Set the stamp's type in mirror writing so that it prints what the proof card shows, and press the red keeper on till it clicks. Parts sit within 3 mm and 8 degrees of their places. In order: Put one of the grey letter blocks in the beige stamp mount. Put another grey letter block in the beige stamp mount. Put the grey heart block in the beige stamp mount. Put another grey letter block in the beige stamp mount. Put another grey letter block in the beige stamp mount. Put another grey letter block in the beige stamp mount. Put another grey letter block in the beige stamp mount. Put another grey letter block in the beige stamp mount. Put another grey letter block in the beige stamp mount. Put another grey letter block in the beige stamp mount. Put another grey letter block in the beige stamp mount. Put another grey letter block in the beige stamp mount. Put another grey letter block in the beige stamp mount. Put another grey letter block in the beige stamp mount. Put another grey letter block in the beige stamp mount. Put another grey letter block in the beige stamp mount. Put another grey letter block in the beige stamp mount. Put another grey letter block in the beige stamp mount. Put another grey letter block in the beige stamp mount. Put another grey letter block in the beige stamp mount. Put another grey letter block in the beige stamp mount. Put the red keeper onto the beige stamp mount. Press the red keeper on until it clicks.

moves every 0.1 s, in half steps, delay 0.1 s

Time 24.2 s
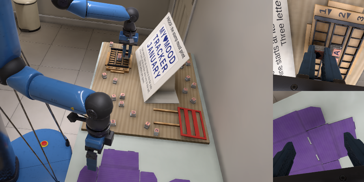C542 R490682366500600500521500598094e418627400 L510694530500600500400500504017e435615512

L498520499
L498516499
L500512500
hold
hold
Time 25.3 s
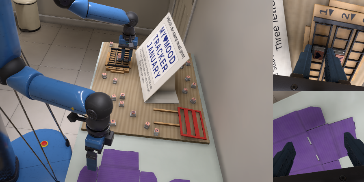C542 R490682366500600500521500598094e418627400 L510699530500600500400500504028e437614512

L497460492500508500500
L495456463502524501500
L493460430504542500500
L490472403507560499500
L488486388508574497500
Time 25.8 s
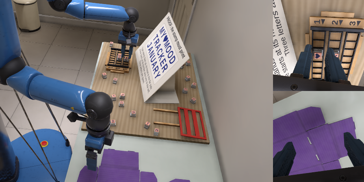C542 R490682366500600500521500598094e418627400 L509690523501600501403500522028e431617508

L488496388509582495500
L490500394507582494500
L491500401505582494500
L490500407503582493500
L489502409502584490500
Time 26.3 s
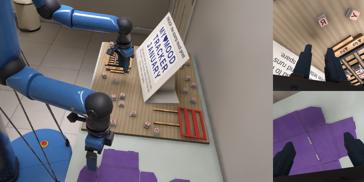C542 R490682366500600500521500598094e418627400 L507688493509599506445500584028e422621497

L491500410502584490500
L493498411500582491500
L491500410497582492500
L491502410497582492500
L491500410495582491500
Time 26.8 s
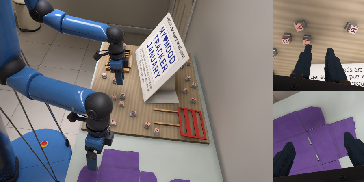C542 R490682366500600500521500598094e418627400 L504688468519598496522500598028e417623493

L491498405493582492500
L491500401493582492500
L490500394492584494500
L490502389491580496500
L491508396491568496500
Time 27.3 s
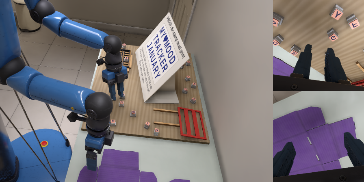C542 R490682366500600500521500598094e418627400 L502688440515596476585500552028e421621487

L491518410492556498500
L494526438496540500500
L496530465497524501500
L498520486498510499500
L501504498498502499500
